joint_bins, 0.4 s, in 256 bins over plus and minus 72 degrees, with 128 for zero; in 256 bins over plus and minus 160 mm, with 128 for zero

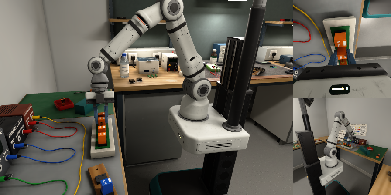R joints -10 21 111 26 48 79, 529 152 69, -1 33 -94, -100 -5 -1, 27. Torso joints 425. Base. Camera 478 882 481, -17 -90 -39, -98 17 2

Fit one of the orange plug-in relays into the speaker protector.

128 128 128 128 128 128 0 128 128 128 128
